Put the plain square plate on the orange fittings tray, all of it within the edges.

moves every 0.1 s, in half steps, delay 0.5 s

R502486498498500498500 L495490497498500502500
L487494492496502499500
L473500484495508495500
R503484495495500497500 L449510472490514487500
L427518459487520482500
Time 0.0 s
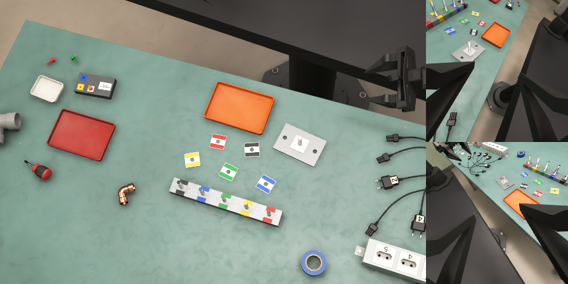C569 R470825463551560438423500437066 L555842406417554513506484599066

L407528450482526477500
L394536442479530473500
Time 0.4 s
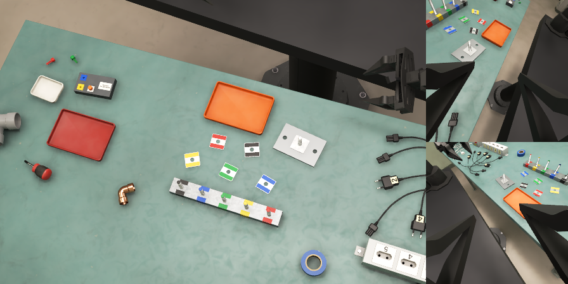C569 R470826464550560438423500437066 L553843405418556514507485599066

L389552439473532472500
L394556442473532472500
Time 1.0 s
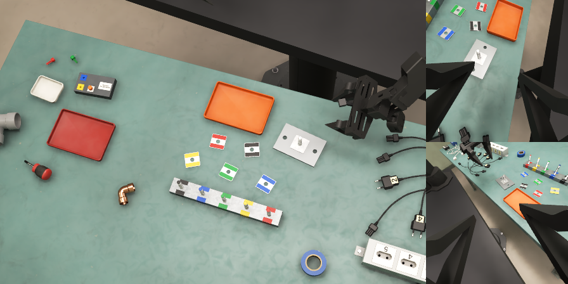C569 R470825463551560438423500437066 L530856392440577522528494596066

L472506486489512492500
hold
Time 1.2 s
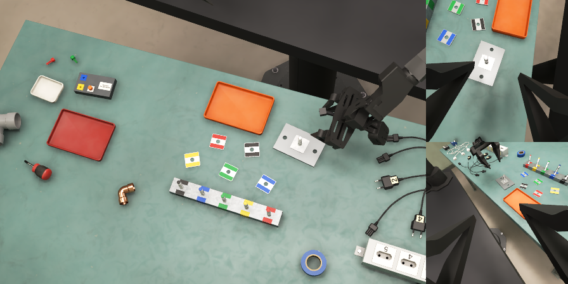C569 R470825463551560438423500437066 L524860389446582522534497594066

hold
hold
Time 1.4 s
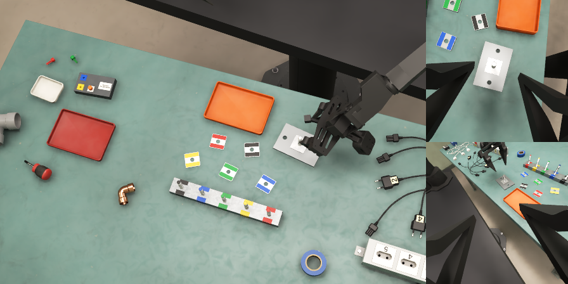C569 R470825463551560438423500437066 L518866385456587521542499591066

L488482498
L488496500501500506500
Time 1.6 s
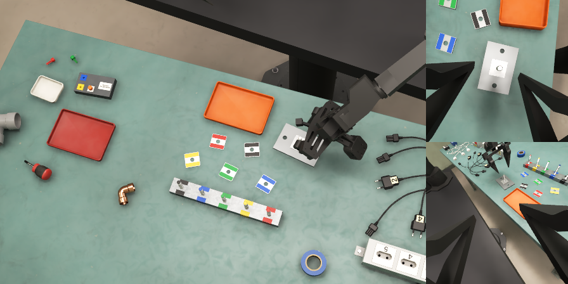C569 R470825463551560438423500437066 L517868385460589520544500590066

L490514504505500505492
L491534509509498507500
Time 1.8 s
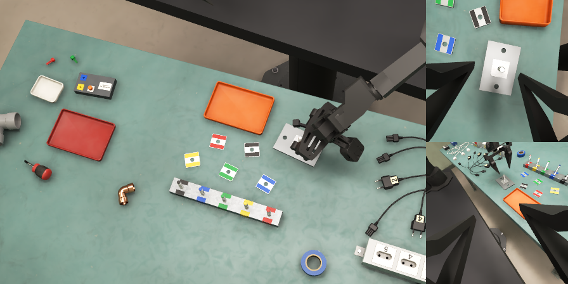C569 R470825463551560438423500437066 L516869384462590520546500589066

L498552511511496504500
L499556506511496504500
L500552500509496503500
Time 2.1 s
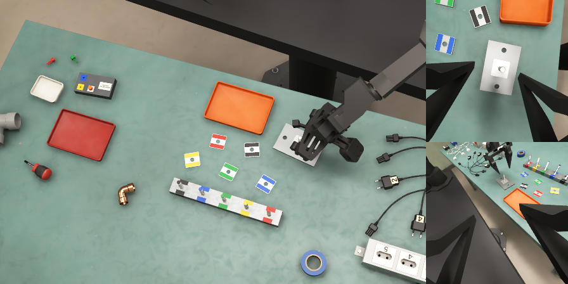C569 R470825463551560438423500437066 L516869384462590520546500589066

L499538496
L499526494
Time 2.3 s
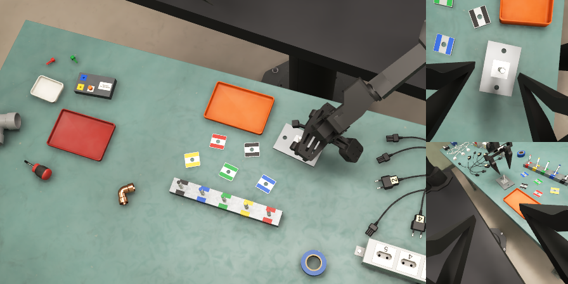C569 R470825463551560438423500437066 L515870384461590521546499589058

L499512496
hold
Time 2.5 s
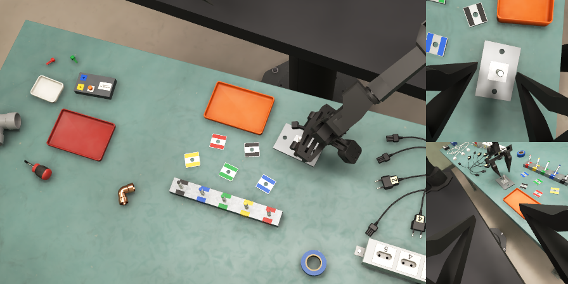C569 R470825463551560438423500437066 L515876386461589524546496589058

hold
L497492494
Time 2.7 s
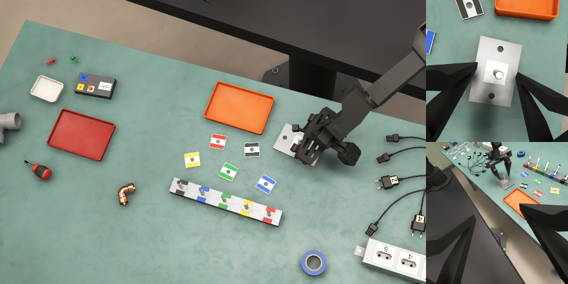C569 R470825463551560438423500437066 L515880387460588526546494589058

L497492494498498502492
L495496497500494502500
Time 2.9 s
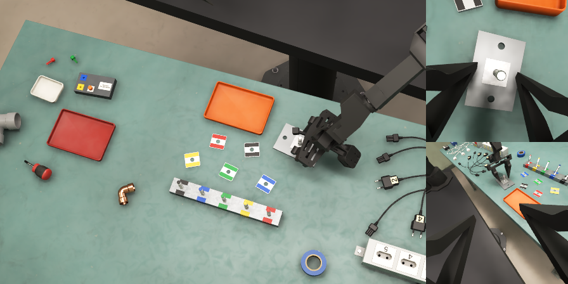C569 R470825463551560438423500437066 L515883387460588527545493589058

L496498499502490500479
L496498501502490500500
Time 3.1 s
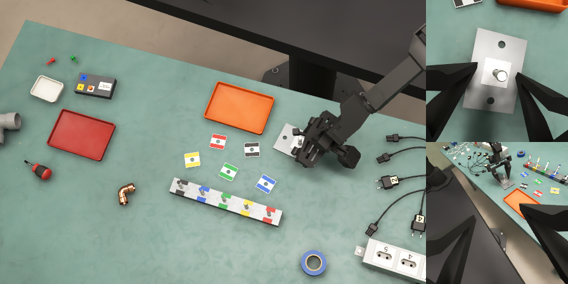C569 R470825463551560438423500437066 L515884387460588527545493589058

L496498503
hold
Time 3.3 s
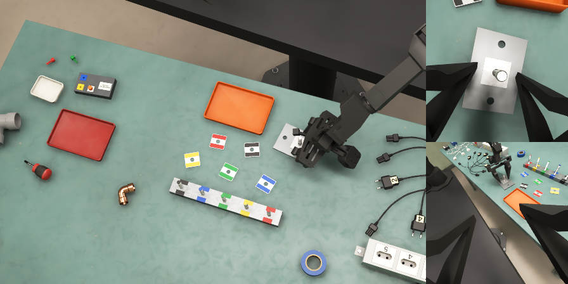C569 R470825463551560438423500437066 L516884387460588527545493589058

L496492503
L491468497497498505500
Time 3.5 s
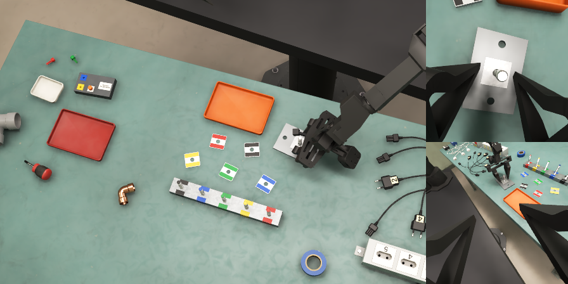C569 R470825463551560438423500437066 L515884387460588526545493589050

L487442494493500507500
L487420494
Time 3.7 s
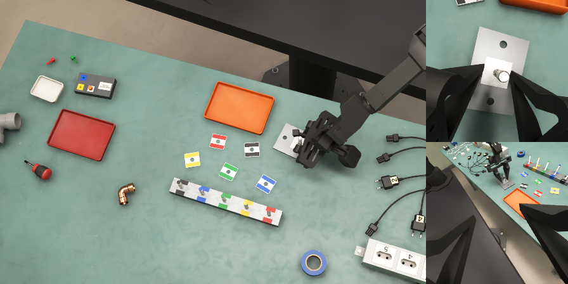C569 R470825463551560438423500437066 L515885386460588526542492590039

L487398494
L485386492
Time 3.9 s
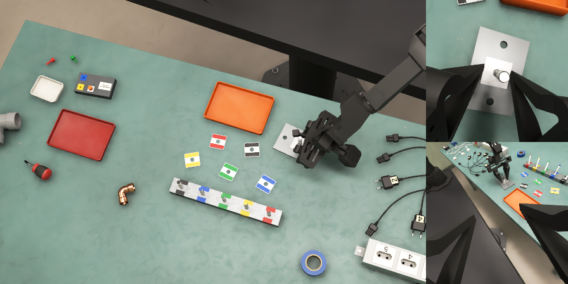C569 R470825463551560438423500437066 L515885386459588526541492591039

L485382494
L485386494
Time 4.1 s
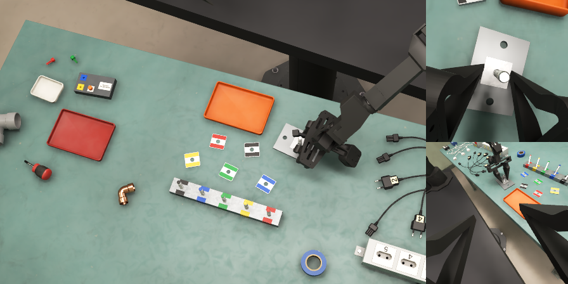C569 R470825463551560438423500437066 L515885387460588526541492591039

L485396496
L485414496
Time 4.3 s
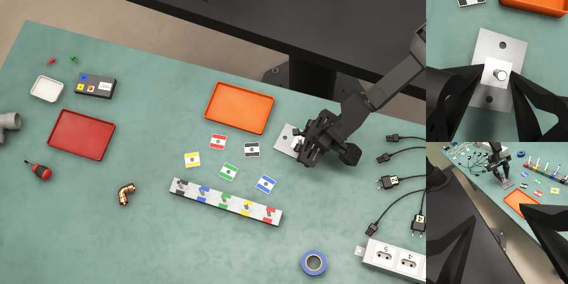C569 R470825463551560438423500437066 L516881387460588526541492591039

hold
hold
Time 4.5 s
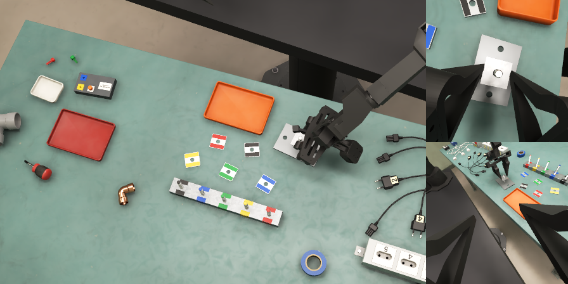C569 R470825463551560438423500437066 L516877387460588526541492591039

hold
L471450509496498511500
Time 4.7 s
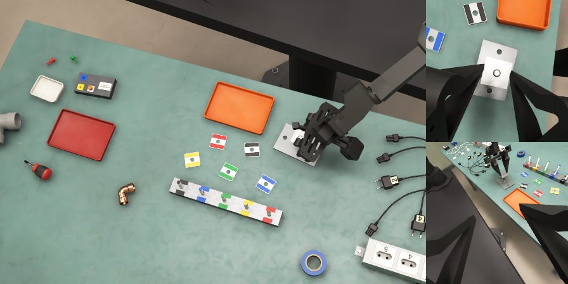C569 R470825463551560438423500437066 L516871387460588526541492591039

L454448519496496511500
L435446535495492509500
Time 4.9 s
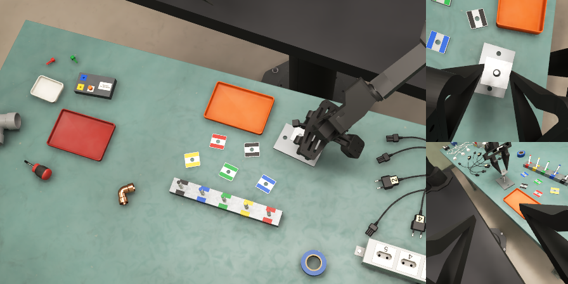C569 R470825463551560438423500437066 L516868386460588525541492591039

L419450549495492509500
L403460562497490507500
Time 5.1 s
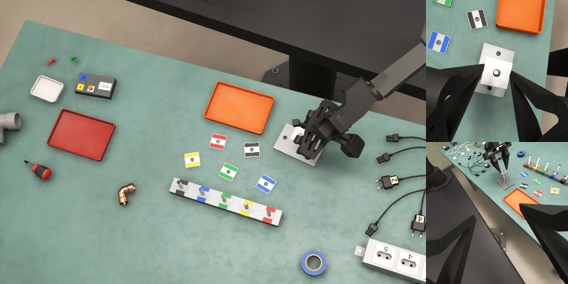C569 R470825463551560438423500437066 L516867387460588526541492591039

L388472572497488507500
L381482578499488504500
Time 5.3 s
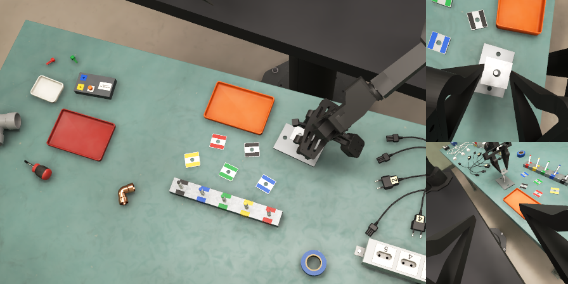C569 R470825463551560438423500437066 L515867387460588525540492591039

L377488582497488507500
L381504582499488506500
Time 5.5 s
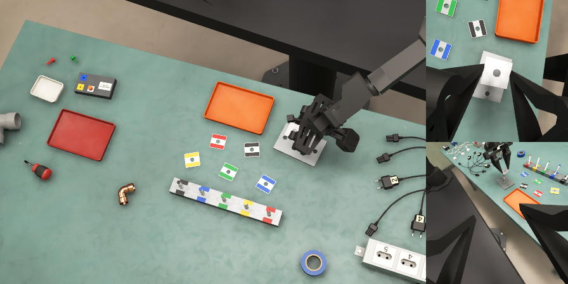C569 R470825463551560438423500437066 L509864390458588523537493593039

L387518577499486506500
L403536564499488506500
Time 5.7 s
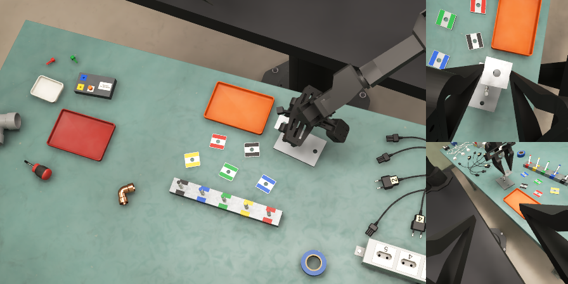C569 R470825463551560438423500437066 L504863394458588523535493594039

L421548549499490506500
L444550531
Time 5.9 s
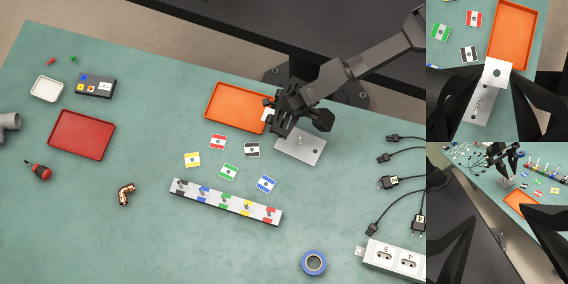C569 R470825463551560438423500437066 L496863400457588521531492595039

L462544516
L475530506497496507500
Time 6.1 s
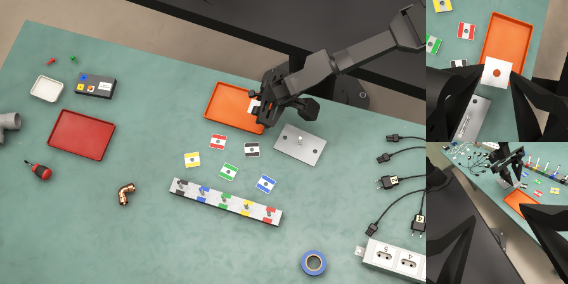C569 R470825463551560438423500437066 L487866407457588520527492596039

L482514501
hold
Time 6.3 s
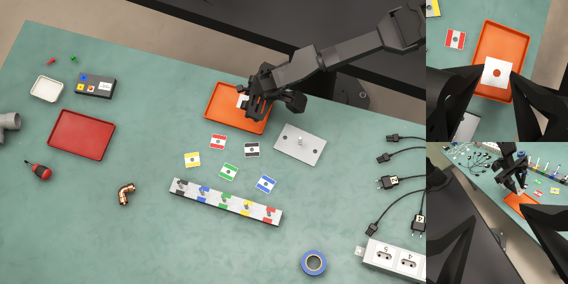C569 R470825463551560438423500437066 L480871412456588519524491597039

hold
hold
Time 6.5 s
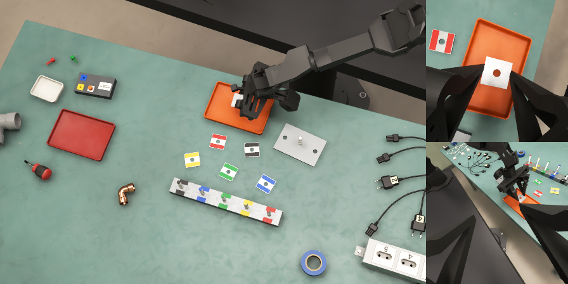C569 R470825463551560438423500437066 L477877415456588518522491597039

hold
L490492504
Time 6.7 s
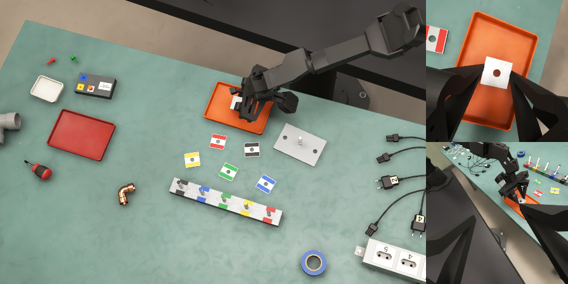C569 R470825463551560438423500437066 L476882415456588517521492597039

L492500503
L492502503
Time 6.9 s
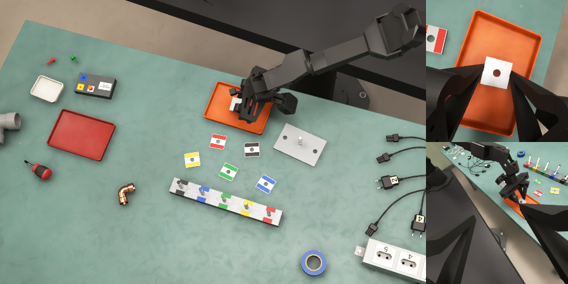C569 R470825463551560438423500437066 L476883415455588516521492598039

L492500503499502506510
L492494503499502504509
hold
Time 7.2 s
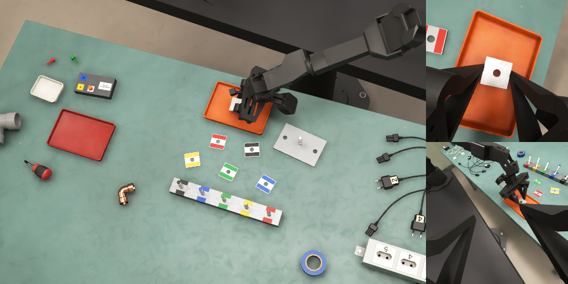C569 R470825463551560438423500437066 L476883415455588516521492598039

hold
L492476503
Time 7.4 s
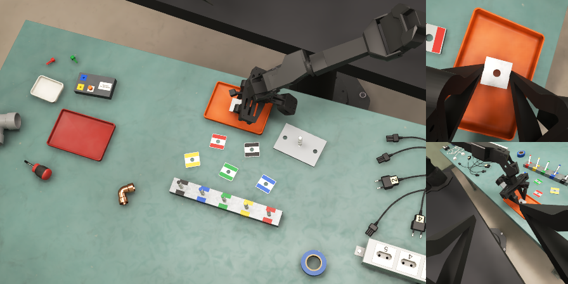C569 R470825463551560438423500437066 L475884415455588516520492598039

L488442498499500508500
L485404494500498510518
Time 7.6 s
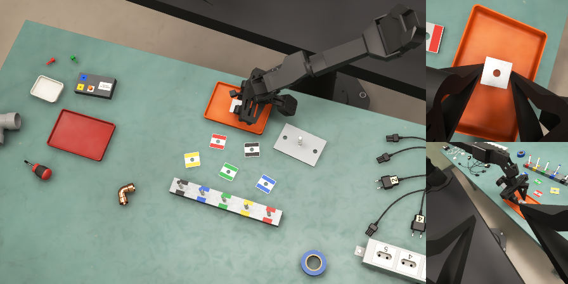C569 R470825463551560438423500437066 L475885415455588516521493598048

L495370493498496512500
L505338493498496512500
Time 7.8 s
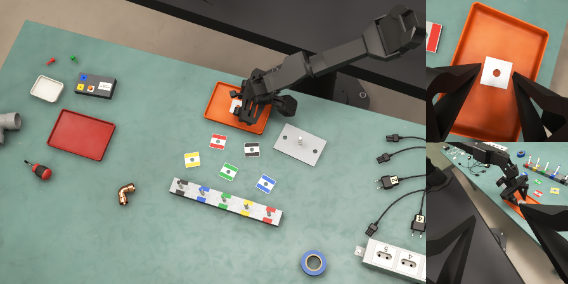C569 R470825463551560438423500437066 L475886415455588516521493598048

L525326494
L548340498
L555364499498500511500
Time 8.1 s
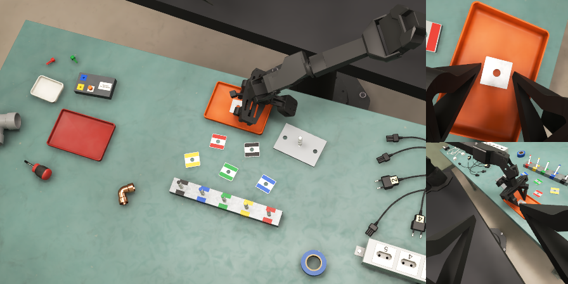C569 R470825463551560438423500437066 L476886415455588516521492598048

L551386500
L535414501
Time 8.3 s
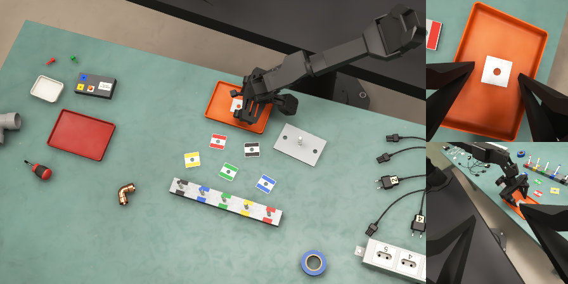C569 R470825463551560438423500437066 L476883415456588517520491598066

hold
hold
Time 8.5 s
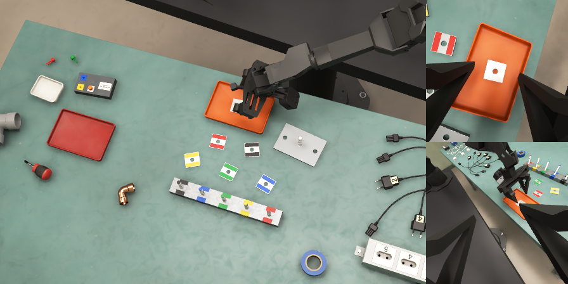C569 R470825463551560438423500437066 L477872415454588516520492598066

hold
hold
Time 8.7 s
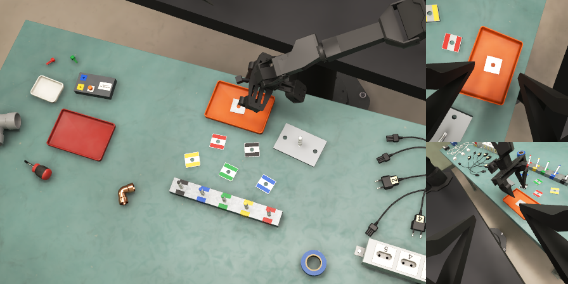C569 R470825463551560438422500437066 L482864416454587516520492598066

hold
hold
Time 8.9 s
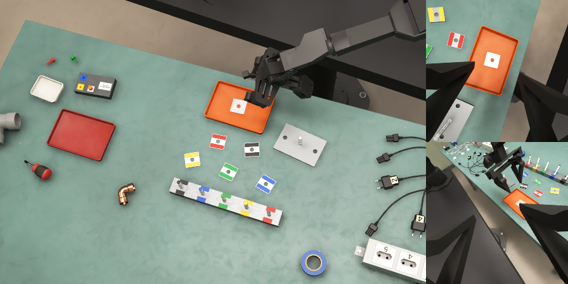C569 R470825463551560438422500437066 L486860416454587516520493598066

hold
hold
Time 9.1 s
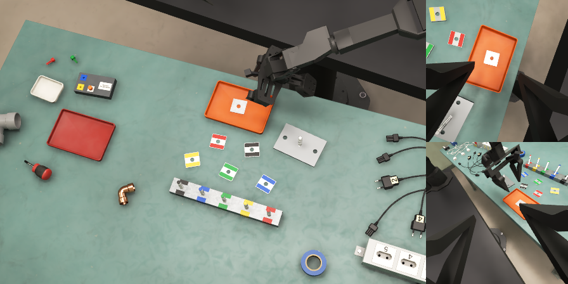C569 R470825463551560438423500437066 L487859416454587516520493598066

hold
hold
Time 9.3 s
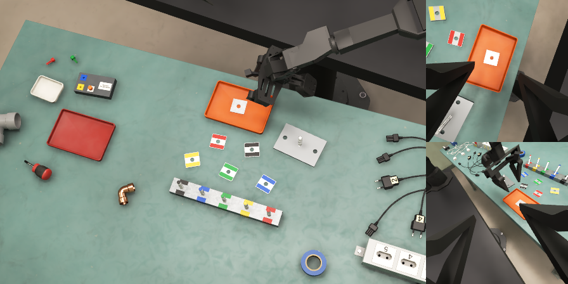C569 R470825463551560438423500437066 L487859416454587516520493598066

hold
hold
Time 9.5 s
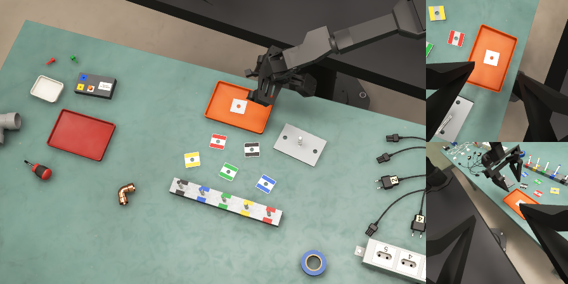C569 R470825463551560438423500437066 L487859416454587516520493598066

hold
hold
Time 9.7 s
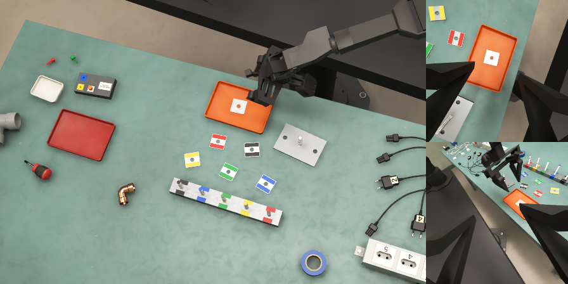C569 R470825463551560438423500437066 L487859416454587516520493598066

hold
hold
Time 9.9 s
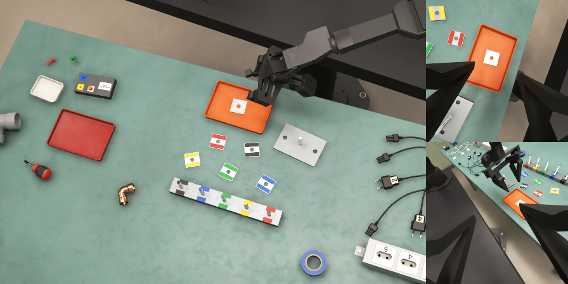C569 R470825463551560438423500437066 L487859416454587516520493598066

done
